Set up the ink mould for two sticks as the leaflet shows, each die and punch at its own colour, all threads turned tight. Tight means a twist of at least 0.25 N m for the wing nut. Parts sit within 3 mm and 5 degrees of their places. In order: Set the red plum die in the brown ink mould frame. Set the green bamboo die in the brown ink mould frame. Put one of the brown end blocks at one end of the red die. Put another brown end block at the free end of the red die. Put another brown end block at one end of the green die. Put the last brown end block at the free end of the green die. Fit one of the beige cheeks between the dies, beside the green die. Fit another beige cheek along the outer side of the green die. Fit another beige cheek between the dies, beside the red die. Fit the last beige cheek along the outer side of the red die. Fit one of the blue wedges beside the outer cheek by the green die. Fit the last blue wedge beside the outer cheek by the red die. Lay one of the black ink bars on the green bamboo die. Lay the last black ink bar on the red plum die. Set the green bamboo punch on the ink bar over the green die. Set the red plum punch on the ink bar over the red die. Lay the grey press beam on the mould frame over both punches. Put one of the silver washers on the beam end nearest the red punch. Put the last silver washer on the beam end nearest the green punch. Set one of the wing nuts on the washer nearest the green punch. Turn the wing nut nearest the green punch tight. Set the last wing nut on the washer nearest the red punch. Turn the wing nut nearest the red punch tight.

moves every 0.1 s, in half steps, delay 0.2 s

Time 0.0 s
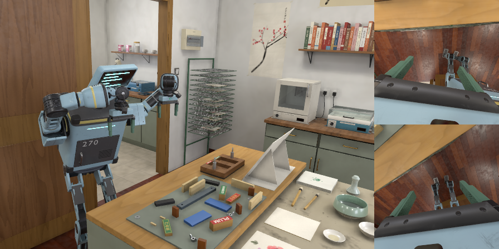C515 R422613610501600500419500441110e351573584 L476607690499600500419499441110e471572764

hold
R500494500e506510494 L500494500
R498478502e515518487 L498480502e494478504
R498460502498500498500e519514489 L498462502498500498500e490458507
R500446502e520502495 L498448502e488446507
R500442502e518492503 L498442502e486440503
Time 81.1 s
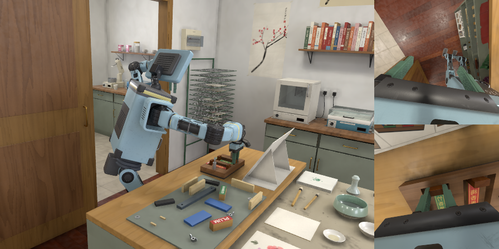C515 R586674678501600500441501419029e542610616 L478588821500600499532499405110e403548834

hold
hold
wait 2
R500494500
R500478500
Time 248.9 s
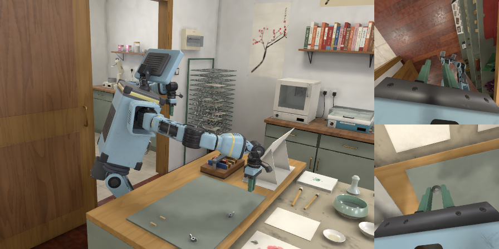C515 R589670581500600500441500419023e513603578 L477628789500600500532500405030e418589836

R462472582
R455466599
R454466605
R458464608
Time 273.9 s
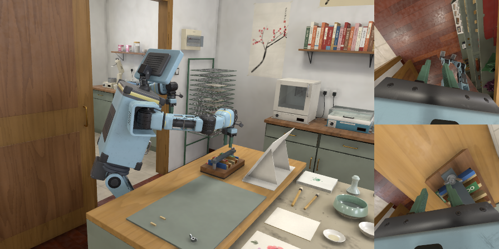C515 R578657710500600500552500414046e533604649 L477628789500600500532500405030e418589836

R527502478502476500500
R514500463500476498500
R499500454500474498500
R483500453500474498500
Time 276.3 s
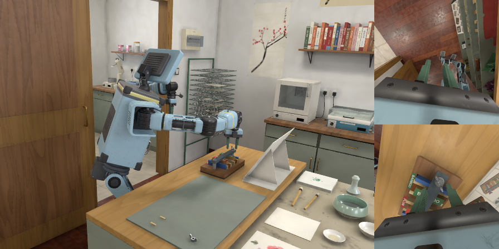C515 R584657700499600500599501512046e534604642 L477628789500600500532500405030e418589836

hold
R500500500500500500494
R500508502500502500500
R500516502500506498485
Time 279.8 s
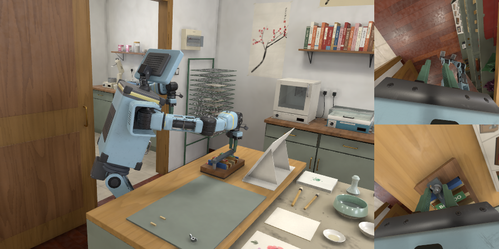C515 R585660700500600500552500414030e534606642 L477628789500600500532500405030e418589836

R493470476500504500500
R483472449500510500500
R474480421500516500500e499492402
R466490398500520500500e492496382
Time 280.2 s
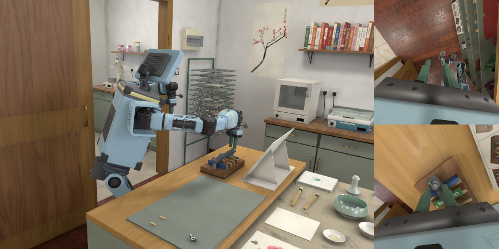C515 R583655697500600500550500413030e535604635 L477628790500600500532500405030e418589836

R462496386500522500503e481502375
R459502380500522502500e469504377
R459500382500522502500
R461498382500522502500
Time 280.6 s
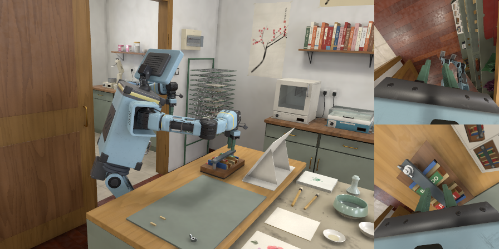C515 R576653674501600500536500407033e531604608 L477629789500600500532500405030e418589836

R459504382500522502500
R461500382500522500500
R461500382498522500500
R462500384498522502500
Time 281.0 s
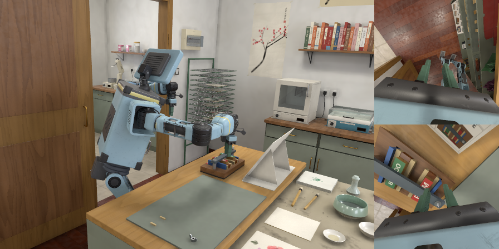C515 R567653648501600500520500402033e518604584 L477628789500600500532500405030e417589836

R460504384500522502500
R459504382500522500500
R461508382500522500500
R462510384500522502500
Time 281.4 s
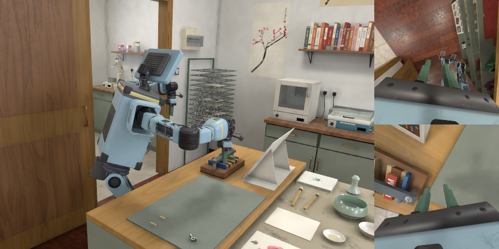C515 R558653622501600500503500400033e501601567 L477628789500600500532500405030e417589836

R462512384500522502500
R462512384498522500500
R462512384498522500500e418484466
R460512384500522500500
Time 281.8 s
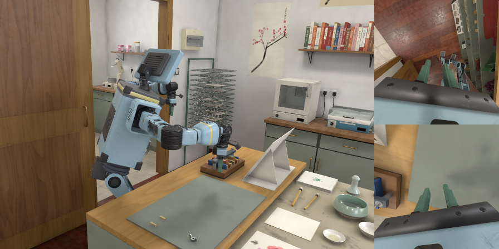C515 R549656597500600500486500401033e481596556 L477628789500600500532500405030e417589836

R462512384500522500500
R461512382500522500500
R461514382500522500500
R462512384498522500500e454492495
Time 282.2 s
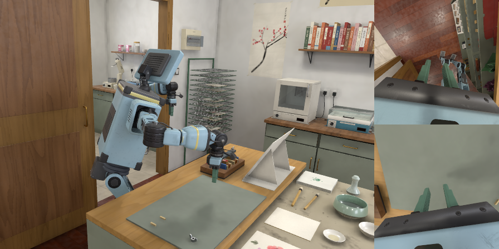C515 R540658571500600500470500405033e465593552 L477628789500600500532500405030e418589836

R462512384498522500500e460498496
R462512384500522500500e468498498
R460512384500522500500e476496499
R462512384498522500500e488502499
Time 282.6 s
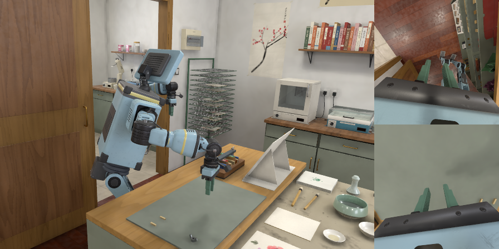C515 R532661545500600500454500411033e456592551 L477628789500600500532500405030e418589836

R462512384498522500500
R462512384500522500500
R462514384498522500500
R464516390498522500500
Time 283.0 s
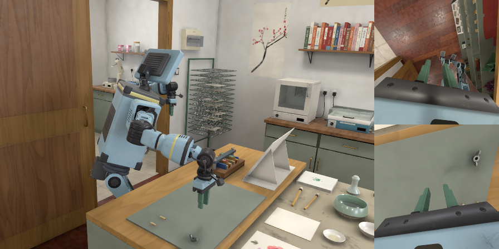C515 R523664520500600500440501420033e455592551 L477628789500600500532500405030e417589836

R471522407498518500500
R480532435500512500500
R490534462500506500500
R497528484498502500500
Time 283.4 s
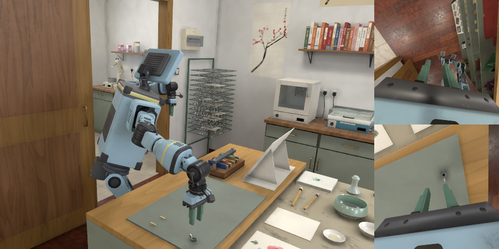C515 R515668498500600500429500430033e464596551 L477628789500600500532500405030e417589836

R500520496
hold
hold
hold
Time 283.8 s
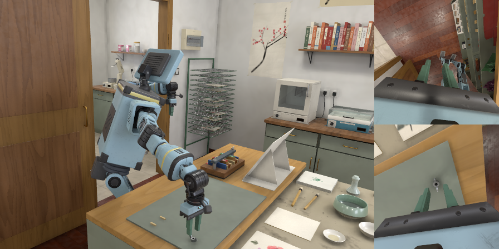C515 R514674494500600500427500431033e467598552 L477628789500600500532500405030e417589836

hold
hold
hold
R500502502
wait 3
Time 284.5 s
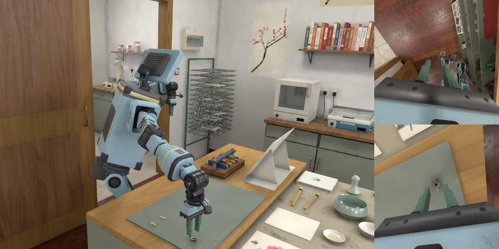C515 R514674495500600500427500431033e467598552 L477628789500600500532500405030e417589836

R502502500
R502506500
R502516500
R500526498
R500530498
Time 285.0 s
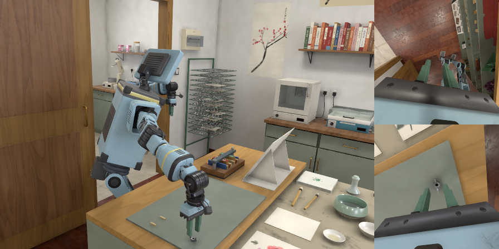C515 R514675495500600500427500431033e468599552 L477628789500600500532500405030e418589836

R500530500
R502524500
R500514498
R500506500
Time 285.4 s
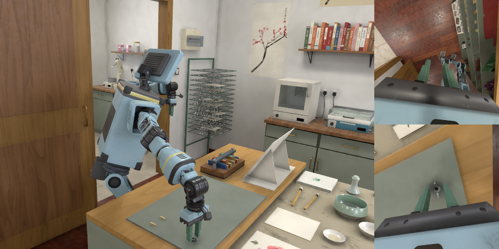C515 R514682495500600500427500431033e472601553 L477628789500600500532500405030e417589836

R500504500
hold
hold
hold
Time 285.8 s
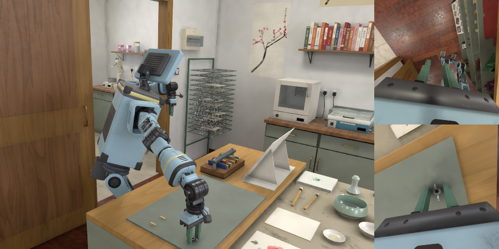C515 R515683494500600500427500431033e472601553 L477628790500600500532500405030e417589836

R498502500500500500479
hold
hold
hold
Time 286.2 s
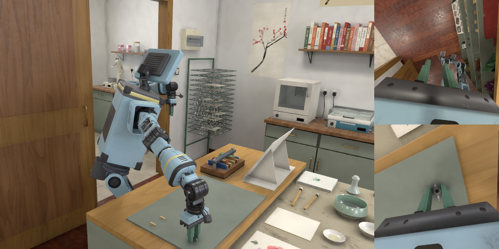C515 R515683495501600500427501431017e472601553 L477628789500600500532500405030e417589836

hold
R500502498500500502493
R500496500
R500484500
R500466500
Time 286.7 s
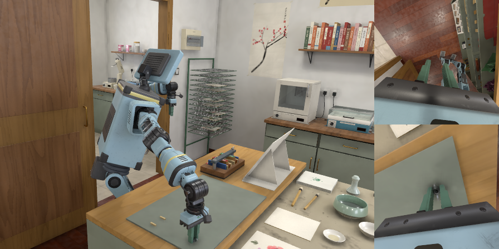C515 R515683495500600500427500431017e472601553 L477628789500600500532500405030e417589836

R500448500
R500446500
R500458500
R500476500
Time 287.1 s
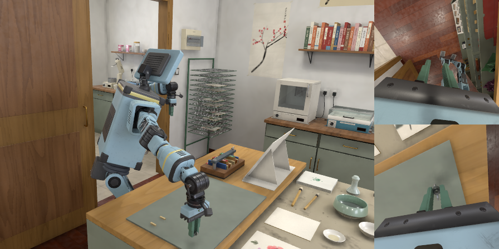C515 R514673494500600500427500431017e468598552 L477628789500600500532500405030e418589836

hold
R500498500
hold
hold
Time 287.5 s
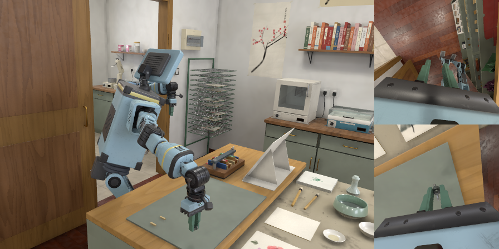C515 R514670494500600500427500431017e466597552 L477628789500600500532500405030e418589836

R503496514500498500500
R508492532500494500500
R513486561500490500500e448488495
R519482587500488500500
R524482605500486498500
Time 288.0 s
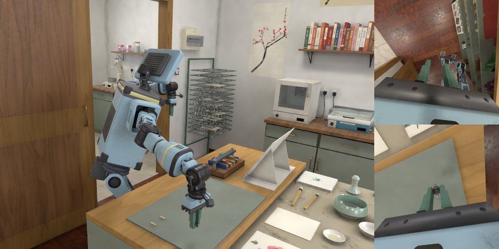C515 R516668502500600500430500428017e460595551 L477628789500600500532500405030e417589836

R524486615502484500500
R526488617502482500500
R526488617502482500500
R524486617502482500500
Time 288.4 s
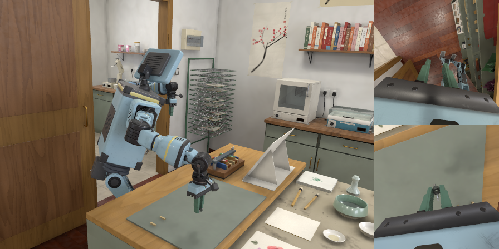C515 R522665526500600499439500420017e451591551 L477628789500600500532500405030e418589836

R526486617502482500500e508504500
R526488617502484502500
R526488617502484500500
R524488617502482500500
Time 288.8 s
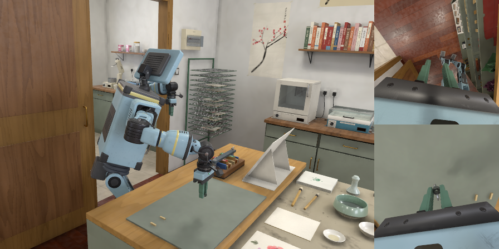C515 R527661551500600500450500413017e452590551 L477628789500600500532500405030e418589836

R526488617500482500500
R526488615500484500500
R526488615502484500500
R524486615502482500500
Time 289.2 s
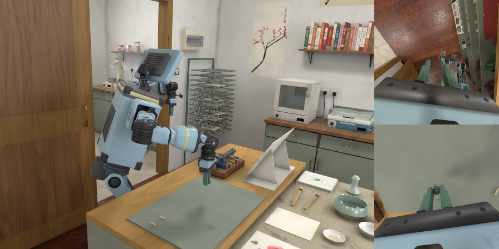C515 R533659577501600499462500408017e462591551 L477628789500600500532500405030e418589836

R524486615500482500500
R526488615500484500500
R526488615502484500500
R526486615502482500500
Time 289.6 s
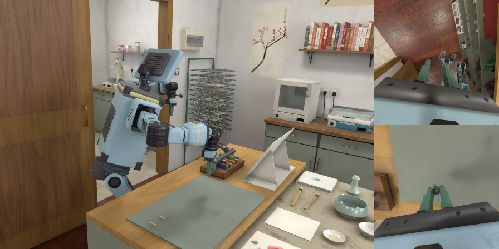C515 R539656602501600500474500403017e478596555 L477628789500600500532500405030e418589836

R524486617500482500500
R524486615500484500500e595518559
R526488615502484500500e594512569
R526488613502484500500e588510575
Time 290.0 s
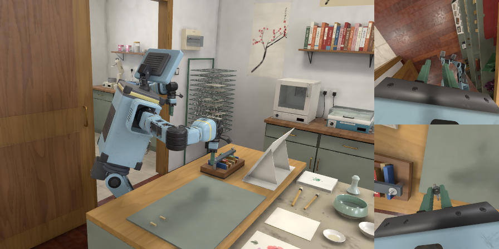C515 R545653627500600500487500401017e499601565 L477628789500600500532500405030e418589836

R522494605500484500500
R516502581500488500500
R513514555500492500500
R508518530
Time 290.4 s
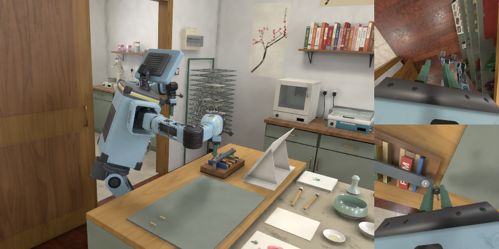C515 R550652651500600500499500400017e516603581 L477628790500600500532500405030e418589836

R503518510502498500500
hold
hold
hold
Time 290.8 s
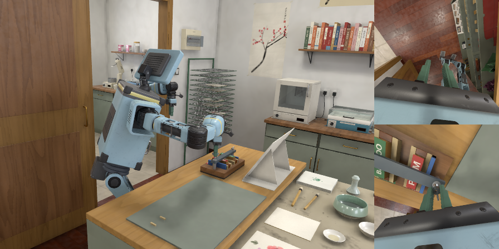C515 R551655653500600500500500400017e518605584 L477628789500600500532500405030e418589836

R500500500
hold
R498502500
R498506502
R498508502
R500508502
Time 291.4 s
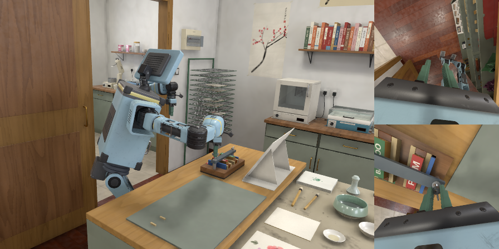C515 R550655653500600501500501400017e518605584 L477628789500600500532500405030e418589836

R500508500
R500508500
R500508500
R500510500
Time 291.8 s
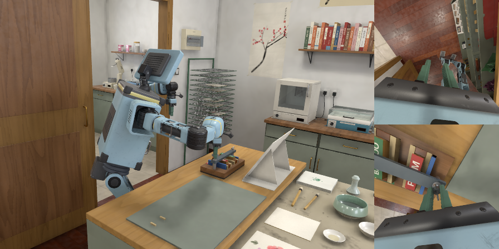C515 R550657654500600501500501400017e518606584 L477628789500600500532500405030e418589836

R500510500
R500510500
R500508500
R500506500
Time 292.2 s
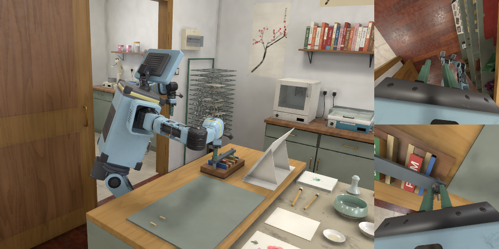C515 R550659654500600500500500400017e518607584 L477628789500600500532500405030e418589836

R500500500
hold
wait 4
R500500502500516500500
R500500502500548500500
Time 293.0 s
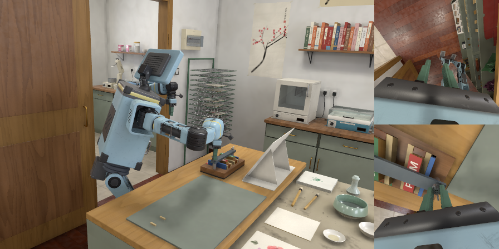C515 R550659654500600500500500400017e518607584 L477628789500600500532500405030e418589836

R500502502500570500500
R500502500500578500500
R500502500500580500500
R500502500500582500500
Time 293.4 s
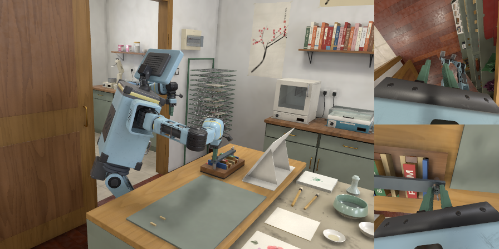C515 R550659654500600500456500410017e518608584 L477628789500600500532500405030e418589836

R500502500500580500500
R500502500500580500500
R500502500500580500500
R500500500500580500500
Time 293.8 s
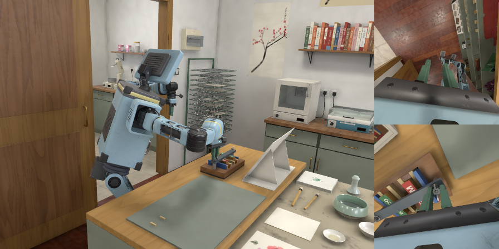C515 R551659654501600500412501452017e518609584 L477628789500600500532500405030e418589836

R500502500500580502500
R500502500500558500500
R498502500500526500500
hold
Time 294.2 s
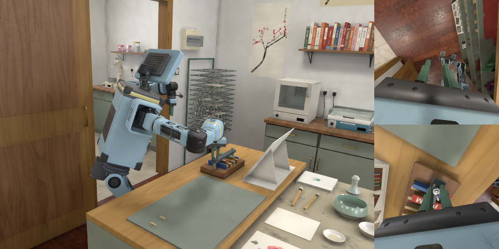C515 R551660654501600500400501504017e518610584 L477628789500600500532500405030e418589836

hold
R498494500500488502529
R500488502500478502500
R509484510500474500500
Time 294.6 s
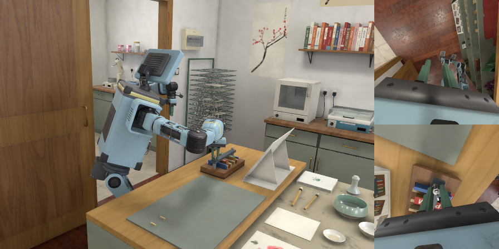C515 R550659654500600500400500504023e518611584 L477628789500600500532500405030e418589836

R515486519500474500500
R520492531500474500500
R522498537500474500500
R527500527500474500500e520494529
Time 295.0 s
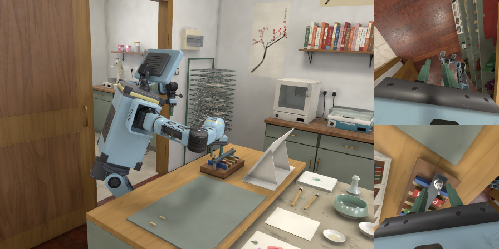C515 R553656658500600500401500484046e521610589 L477628789500600500532500405030e418589836

R532500508500476500500
R533500488500476498500
R529500474500474498500
R516500465500476500500
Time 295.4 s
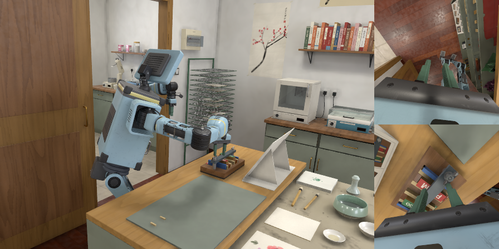C515 R559656660500600500406500466046e523609593 L477628789500600500532500405030e418589836

R502502460500476500500
R484502467500474500500
R471500482500474500500
R462500498500474500500
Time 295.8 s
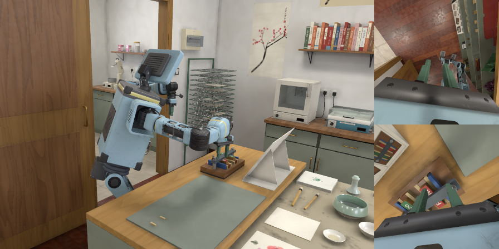C515 R560657653500600500414500448045e520609588 L477628789500600500532500405030e418589836

R455500515500474500500
R460500530498476502500
R468500542500474502500
R485500547500474500500
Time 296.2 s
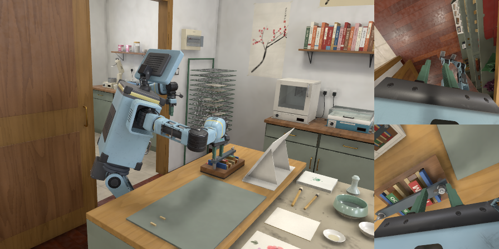C515 R552657655500600500426500433046e519609587 L477628789500600500532500405030e418589836

R502500542500476500500
R520500529500476500500
R531500516502476500500
R536500498502476500500e504494508
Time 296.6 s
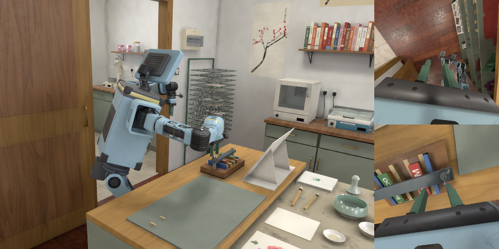C515 R552657664500600499440500420047e523610593 L477628789500600500532500405030e418589836

R535500484500474500500e500490498
R526500471500474500500e493492486
R512502465500474500500e487494477
R490502466500476500500
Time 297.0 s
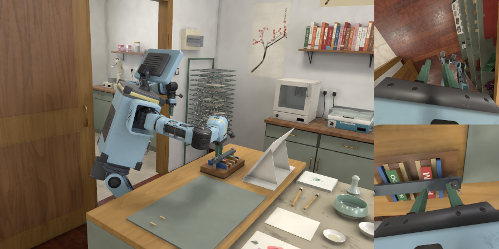C515 R558657661499600500457500410046e524609593 L477628790500600500532500405030e418589836

R472500471500476498500
R457502482498474500500
R448500497498474500500
R449500515500476500500
